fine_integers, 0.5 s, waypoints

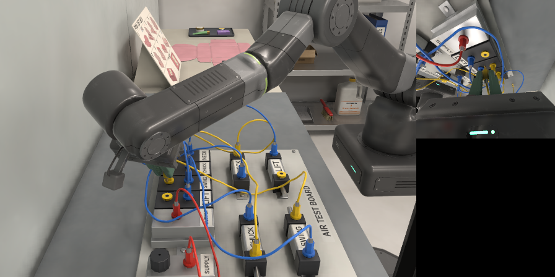R 641 274 129, -21 -52 -83, 94 -35 -2, 12. Base. Camera 571 898 524, -2 -88 -47, -100 2 0
64067,27369,12864,22379,15660,-7024,1246,0,0,0

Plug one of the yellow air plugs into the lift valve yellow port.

64150,27529,10334,22328,15297,-7067,46,-16,-15,0
